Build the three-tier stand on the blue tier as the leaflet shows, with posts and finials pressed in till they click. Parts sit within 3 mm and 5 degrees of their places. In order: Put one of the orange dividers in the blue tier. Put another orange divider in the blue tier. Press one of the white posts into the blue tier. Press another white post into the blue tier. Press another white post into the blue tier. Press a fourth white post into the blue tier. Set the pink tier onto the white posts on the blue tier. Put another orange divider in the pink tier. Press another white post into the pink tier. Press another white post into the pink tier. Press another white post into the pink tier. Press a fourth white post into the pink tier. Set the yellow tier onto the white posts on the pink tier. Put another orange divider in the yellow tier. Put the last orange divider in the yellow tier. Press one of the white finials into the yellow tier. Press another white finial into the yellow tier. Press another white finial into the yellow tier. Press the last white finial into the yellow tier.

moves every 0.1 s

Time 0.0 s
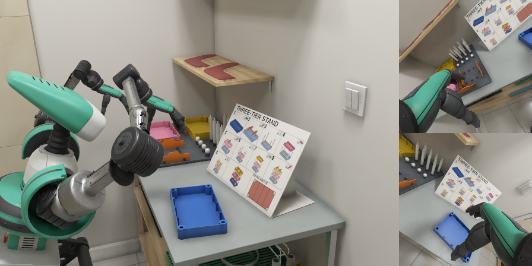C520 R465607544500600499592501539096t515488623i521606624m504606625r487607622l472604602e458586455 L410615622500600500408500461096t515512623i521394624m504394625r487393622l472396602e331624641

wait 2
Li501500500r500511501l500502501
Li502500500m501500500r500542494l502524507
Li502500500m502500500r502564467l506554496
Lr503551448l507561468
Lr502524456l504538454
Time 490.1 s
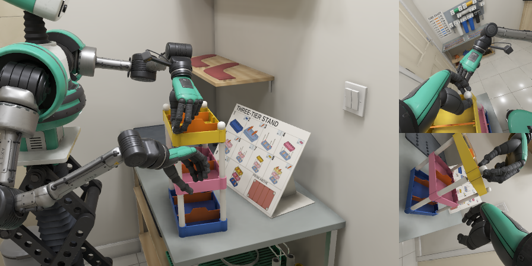C520 R488615468547588506539473588030t515525624i521569625m504569625r488570622l472572609e382609437 L478587499478597490456500590016t515470624i525438626m506438625r490457556l478458551e445564599

Lt500501500i500498500m500498500
Lt500501500i500498500m500497500
Lt500502500i500497500m500497500
Lt500508500i500491500m500492500r500500503l500501503
R498500498500498500500 L500498501i499492499r500501504
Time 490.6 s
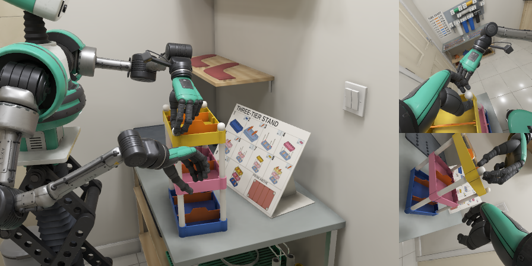C520 R488615468547588506539473588030t515525624i521569625m504569625r488570622l472572609e382609437 L478587499478597490456500590028t515474624i525432626m506432625r490457558l478459552e445564599

R495500495500496500500 L501495501t500502501i499497500m500498501r500503505l501502506
R489500489500492500500 L502487502t500503500i499498500m500498501r500502505l500501503
R483500483500487500500t500499500i500501500 L504479504t501507500i500493500m500493500r500500504l500500503
R481500480500483500500t500493500i500506500m500506500r500506500l500506500 L506473513499500499500t500514500i500487500m500486500r500499503l500500502
R484500479500482500500t500488500i500512500m500512500r500511500l500509500 L508471524499499497500i500488500m500488500r500500502
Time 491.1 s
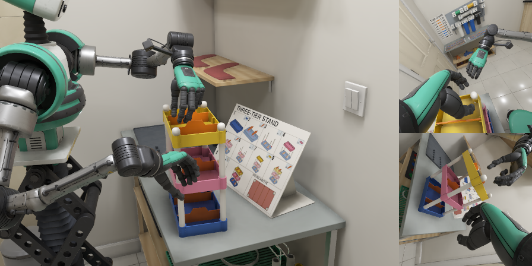C520 R482615462545588514523473593033t515523624i521571625m504571625r488571622l472573609e380607434 L480580501479597489456500590045t515483624i524423625m506423625r490459564l478460557e445561600

R495499480500481500500t500486500i500514500m500514500r500512500l501511500 L509472537498499495500t500508500r500500502e495490531
R508499481500481500500r500509500 L509474547497499494500l500501501
R519499483500481500500r500505500l500505500 L509477553497498493500r500500501
R525500485500482500500i500501500l499503500 L508478553497498493500
R523499487499486500500 L508477553497499494500l501500501
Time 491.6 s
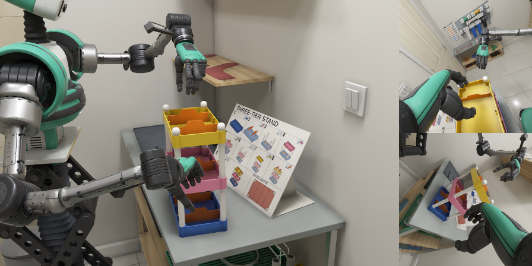C520 R488615452537588530489472595060t515509624i521584625m504584625r488584622l472586609e395599427 L485565527492598483453511588060t515491624i524416625m506416625r490459566l478461559e440558618

R516499491499490500500 L508477552497499494500
R508499495 L508477553497499493500e481497534
R503499498500498500500 L507477553497498493500
L507476553497498493500
L507477552497499494500
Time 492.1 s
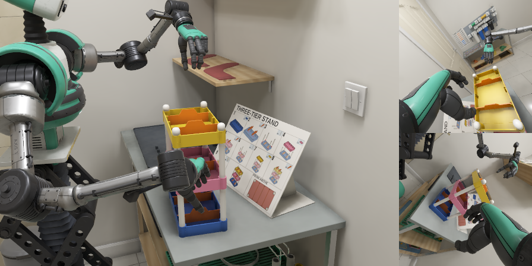C520 R491615450535588532482473594060t515509624i521584625m504584625r488585622l472587609e403596425 L489553554505597478453522586060t515491624i524416625m506416625r490459566l479461560e430557635

L508478551498499494500
L508479550498499494500
L506482542498499495500
L504487530498499496500
L502493516
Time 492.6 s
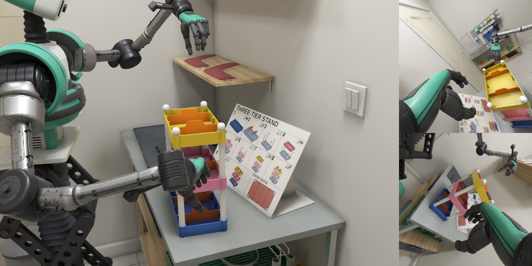C520 R491615451535588532482473595060t515509624i521584625m504584625r488585622l472587609e403596425 L492544574514596474454530584060t515491624i524416625m506416625r490459566l479461560e422557644

L501497506
hold
hold
hold
L500500500
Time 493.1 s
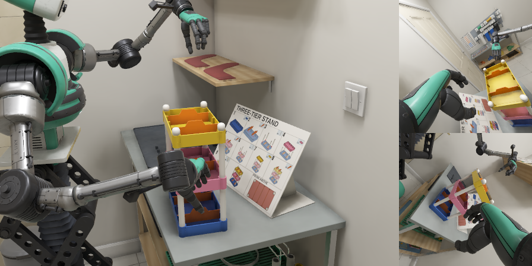C520 R491615450535588532482473595060t515509624i521584625m504584625r488585622l472587609e403596425 L492544575514596474454529584060t515491624i524416625m506416625r490459566l479461560e422557644

hold
hold
hold
hold
hold
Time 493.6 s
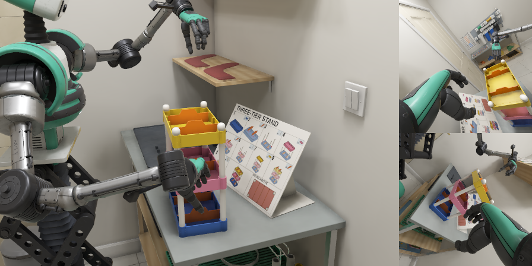C520 R491615450535588532482473595060t515509624i521584625m504584625r488585622l472587609e403596425 L493544575514596474454529584060t515491624i524416625m506416625r490459566l479461560e422557644

done
